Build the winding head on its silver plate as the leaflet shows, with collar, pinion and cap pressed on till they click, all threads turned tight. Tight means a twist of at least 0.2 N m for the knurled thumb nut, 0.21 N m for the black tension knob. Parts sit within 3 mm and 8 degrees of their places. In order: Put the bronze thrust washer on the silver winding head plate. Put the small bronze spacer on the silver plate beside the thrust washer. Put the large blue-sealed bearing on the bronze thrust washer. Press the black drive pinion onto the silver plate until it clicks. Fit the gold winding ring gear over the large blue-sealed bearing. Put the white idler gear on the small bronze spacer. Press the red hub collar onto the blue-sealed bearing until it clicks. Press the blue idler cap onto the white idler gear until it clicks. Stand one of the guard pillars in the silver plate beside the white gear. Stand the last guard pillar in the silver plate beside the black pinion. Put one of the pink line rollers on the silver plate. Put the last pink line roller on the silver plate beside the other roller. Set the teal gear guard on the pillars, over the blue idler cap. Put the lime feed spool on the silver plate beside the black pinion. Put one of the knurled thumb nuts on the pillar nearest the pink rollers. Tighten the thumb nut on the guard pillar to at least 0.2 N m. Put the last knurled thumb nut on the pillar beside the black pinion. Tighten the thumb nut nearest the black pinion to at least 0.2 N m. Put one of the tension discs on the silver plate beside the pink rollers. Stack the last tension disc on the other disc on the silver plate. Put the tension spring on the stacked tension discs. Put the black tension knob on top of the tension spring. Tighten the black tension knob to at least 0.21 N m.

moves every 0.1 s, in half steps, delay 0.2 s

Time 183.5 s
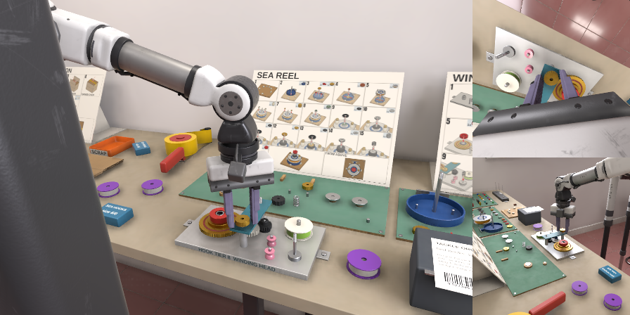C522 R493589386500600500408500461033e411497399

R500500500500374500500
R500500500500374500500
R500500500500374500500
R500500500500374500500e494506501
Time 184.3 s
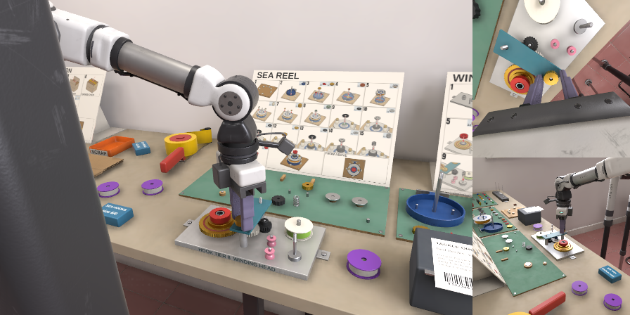C522 R493589386500600500558500418033e411497399

R500500500500374500500
R500500500500374500500
R500500500500374500500
R500500500500374500500
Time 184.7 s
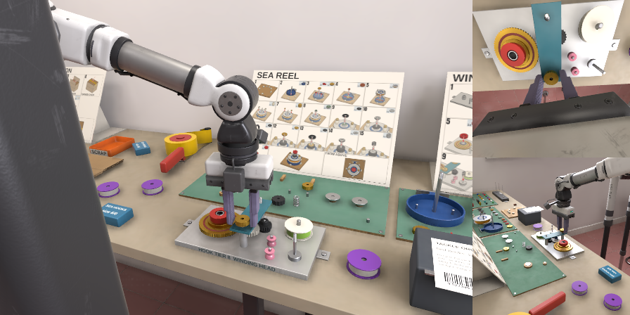C522 R493589386500600500600500505033e411497399

R500500500500374502500
R500500500500382502467
R500500500500422500500
R500500500500468500500
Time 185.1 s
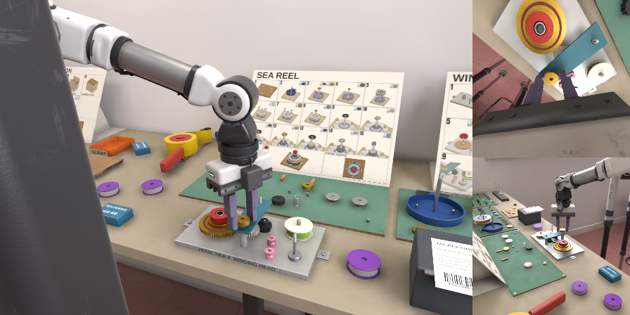C522 R493589386499600500568501573033e411496399

R500500500500494500500
hold
hold
hold
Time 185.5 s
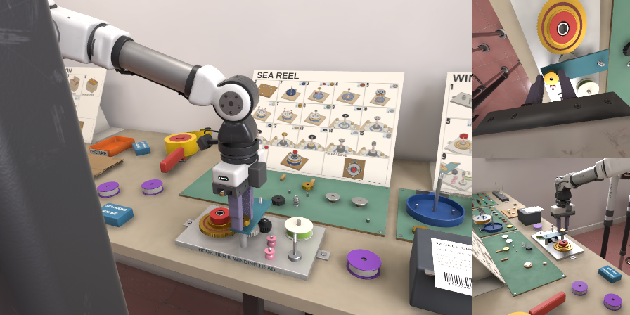C522 R493589386499600500549500587025e411496399

hold
R500500500500550500500
R500500500500600500500
R500500500500624500500
R500500500500626500500
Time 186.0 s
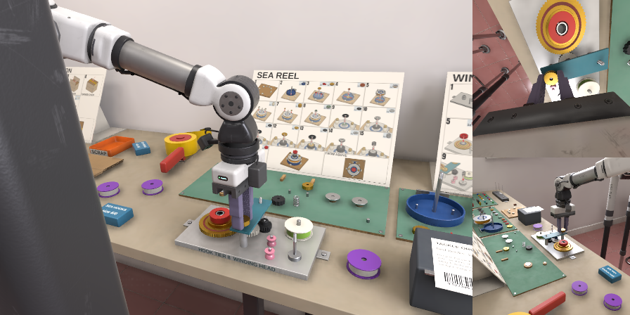C522 R493589386499600500567500574024e411496399

R500500500500626500500
R500500500500626500500
R500500500500626500500
R500500500500628500500
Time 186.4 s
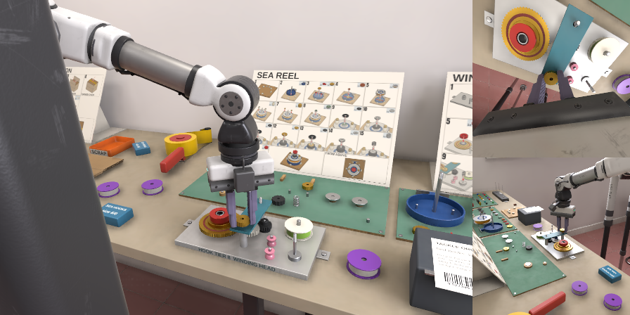C522 R493589386499600500600501496024e411496399

R500500500500628500500
R500500500500626500500
R500500500500626500500
R500500500500626500500
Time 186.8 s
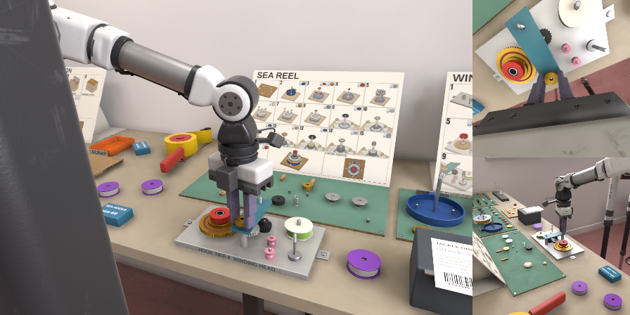C522 R493589386500600501559501419024e411497399

R500500500498626500500
R500500500498626500500
R500500500500628500500
R500500500500628500500
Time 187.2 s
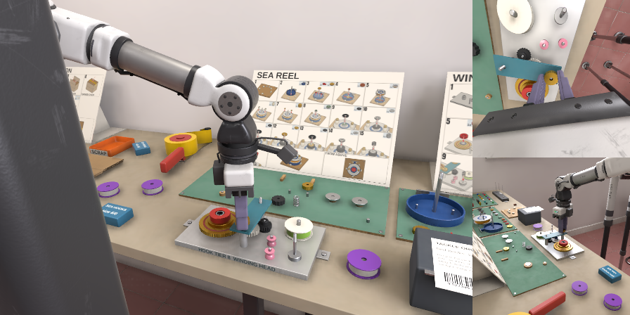C522 R493589386500600500475500403024e411497399

R500500500500626500500
R500500500500626500500
R500500500500626500500
R500500500500626500500
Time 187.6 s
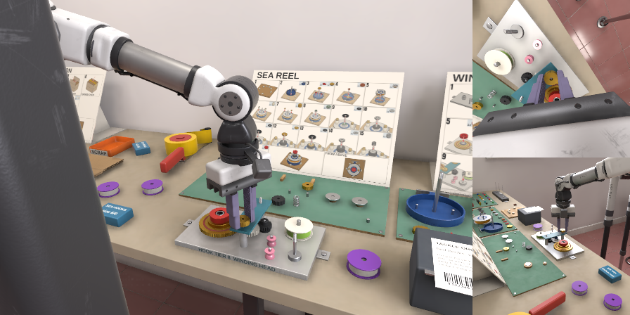C522 R493589386500600500409500459024e411497399

R500500500500626500500
R500500500500628500500
R500500500500628500500
R500502500500626500500
